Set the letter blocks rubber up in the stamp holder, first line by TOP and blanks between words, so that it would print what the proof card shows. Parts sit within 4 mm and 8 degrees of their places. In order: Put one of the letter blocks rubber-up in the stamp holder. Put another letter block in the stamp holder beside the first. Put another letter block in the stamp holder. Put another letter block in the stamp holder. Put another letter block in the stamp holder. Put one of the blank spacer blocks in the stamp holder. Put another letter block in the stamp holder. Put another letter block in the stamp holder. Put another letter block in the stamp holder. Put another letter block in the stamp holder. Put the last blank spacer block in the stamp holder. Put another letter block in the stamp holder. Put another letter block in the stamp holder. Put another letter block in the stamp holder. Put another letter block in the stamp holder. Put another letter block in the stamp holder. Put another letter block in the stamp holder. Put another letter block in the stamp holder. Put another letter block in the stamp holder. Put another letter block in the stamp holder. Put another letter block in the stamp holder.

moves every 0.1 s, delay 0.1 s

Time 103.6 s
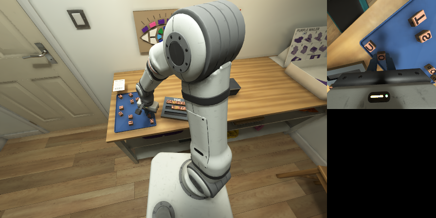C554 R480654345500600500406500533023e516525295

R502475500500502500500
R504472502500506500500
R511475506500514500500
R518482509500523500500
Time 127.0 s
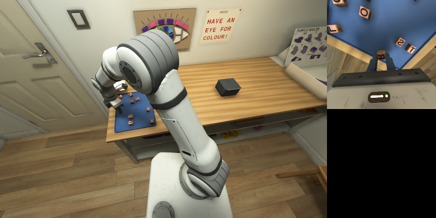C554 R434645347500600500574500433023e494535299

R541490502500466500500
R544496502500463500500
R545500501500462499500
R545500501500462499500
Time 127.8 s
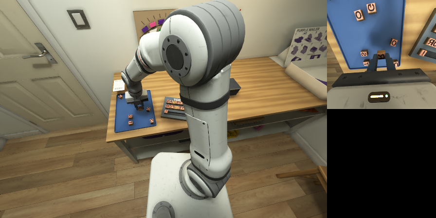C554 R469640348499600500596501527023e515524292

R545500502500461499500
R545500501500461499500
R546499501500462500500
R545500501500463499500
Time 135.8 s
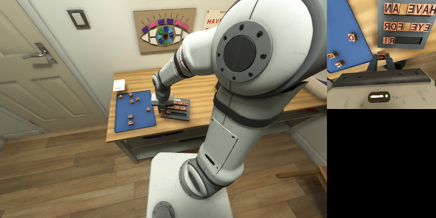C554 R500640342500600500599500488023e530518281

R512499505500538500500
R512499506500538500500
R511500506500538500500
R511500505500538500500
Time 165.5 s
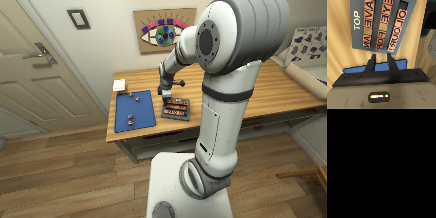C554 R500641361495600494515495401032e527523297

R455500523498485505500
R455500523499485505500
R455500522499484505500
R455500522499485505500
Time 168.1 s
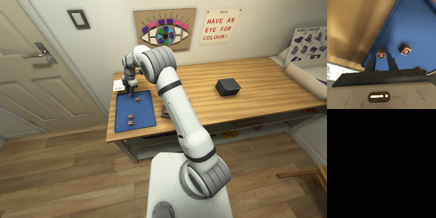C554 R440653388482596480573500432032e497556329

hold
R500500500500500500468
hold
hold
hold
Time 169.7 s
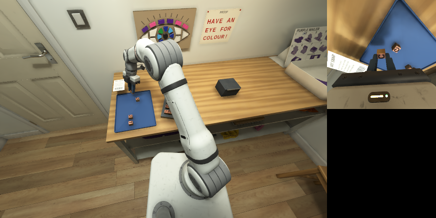C554 R448643387484597481580502440023e501548325

R549496479506469498500
R547500478504468498500
R547500477504467497500
R547500477503467497500
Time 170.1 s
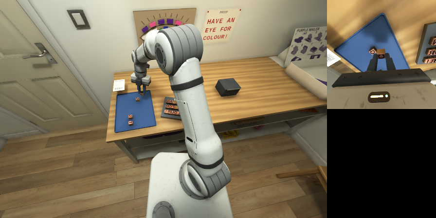C554 R467640379493598484598504480023e511537316

R546499477503467497500
R546500477502468497500
R546499477501468497500
R547499477500468496500
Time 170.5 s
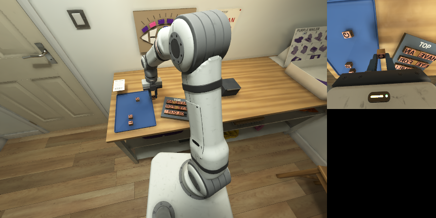C554 R487640369503599488596501527023e519529307

R546500477499467496500
R546500477498467496500
R547500477497468495500
R548500478497468495500
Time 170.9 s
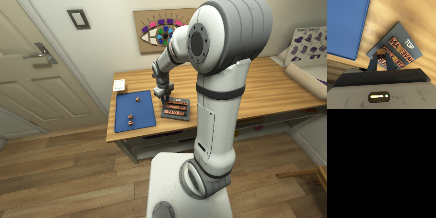C554 R507640359512599491573497569023e526523297

R547500478497469495500
R545502479496471495500
R542505481496475495500
R532507487497482497500
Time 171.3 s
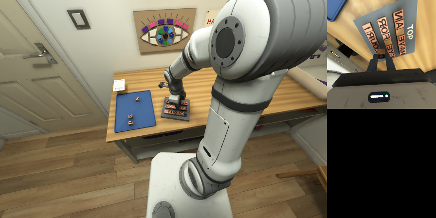C554 R527641350522597494535498594023e532520288

R521508491498489498500
R510506496
R503505499
hold
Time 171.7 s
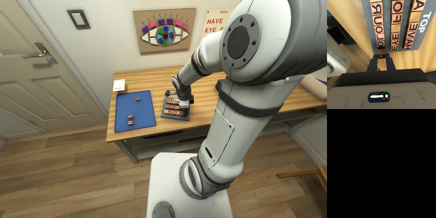C554 R537644345526596496517500599023e535519286

hold
hold
R499506500
R499512501
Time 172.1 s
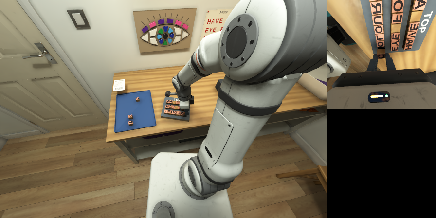C554 R537644345526596496517500598023e534519286

R499514501
R499512500
R499510500
R500508500500500500510
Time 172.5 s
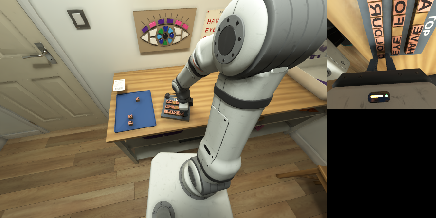C554 R536649346526596496517500598023e533520291

R500505500500500500509
hold
hold
hold
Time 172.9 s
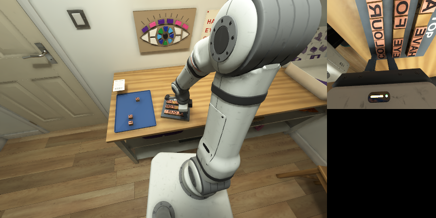C554 R536652346526596496517500598032e533521293

hold
R500497500
R500493500
R500483500
R500472500
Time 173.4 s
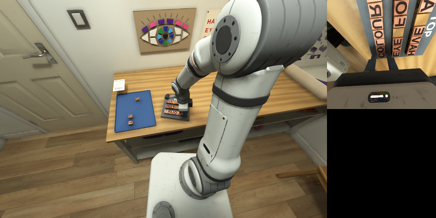C554 R536650345526596495518500598032e533521292

R498462502
R495455506500500500540
R489454513500500500540
R484456519500500500540
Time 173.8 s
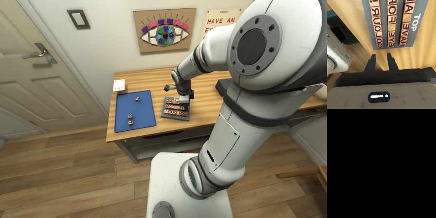C554 R535633347526596496517500598037e535518281

R483464520499500500540
R487473516499500500540
R493484509500500500540
R497492504500500500540
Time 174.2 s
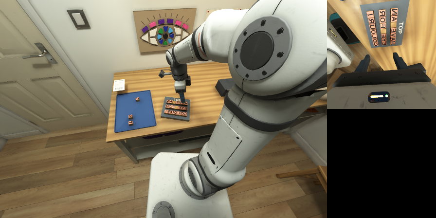C554 R529619355526597495517500599073e535517279

R499497501500500500533
hold
hold
hold
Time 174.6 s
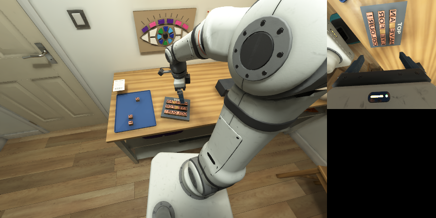C554 R528618355526597495517500599109e535517279

hold
hold
hold
hold
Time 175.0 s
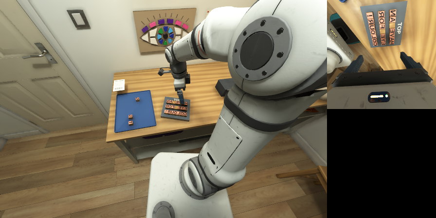C554 R528618355526596495517500599110e535517279

hold
hold
hold
hold
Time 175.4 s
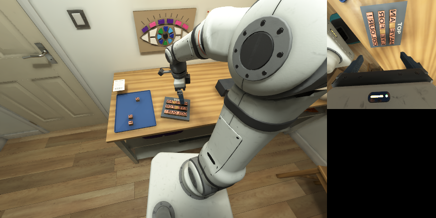C554 R528618355526596495517500599110e535517279

done
